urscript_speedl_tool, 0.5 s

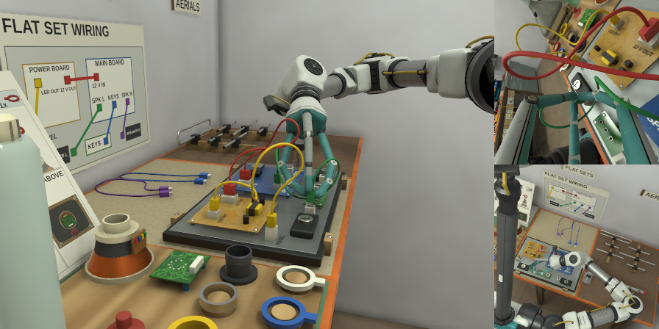R 106 229 624, -6 56 -82, 9 82 56, 7, tips 0 -5 199, 5 6 199, -15 3 205. Base. Camera 1042, 0 29 96, 100 -1 0

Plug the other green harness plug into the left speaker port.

speedl(in_tool([0.001, 0.006, 0.005, 0.00, 0.00, 0.00]), a=5)
rq_move(255)
set_thumb([0.000, 0.000, 0.000])
set_index([0.000, 0.000, 0.000])
set_middle([0.000, 0.000, 0.000])
set_base([0.000, 0.000, 0.000])
